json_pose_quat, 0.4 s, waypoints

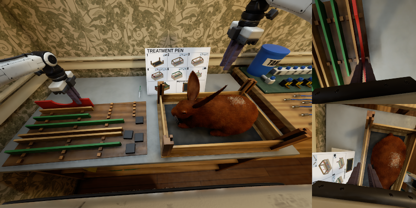R 609 -372 1067, 0 0 -100, -100 0 0, 26. L 588 435 872, 0 0 -100, 100 2 0, 9. Base. Head -3 50. Camera 148 -4 1340, 64 -3 -77, -5 -100 0
{"right": {"position": [0.609, -0.372, 1.067], "rotation": [0.000, -0.706, 0.708, 0.002], "gripper": 0.026}, "left": {"position": [0.588, 0.435, 0.872], "rotation": [0.003, -0.698, -0.716, 0.000], "gripper": 0.009}, "base": [0.000, 0.000, 0.000], "head": [-0.053, 0.871]}

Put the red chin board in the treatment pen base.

{"right": {"position": [0.608, -0.373, 1.067], "rotation": [0.001, -0.706, 0.708, 0.003]}, "left": {"position": [0.577, 0.409, 0.951], "rotation": [-0.004, -0.725, -0.688, 0.001], "gripper": 0.000}, "head": [-0.051, 0.869]}
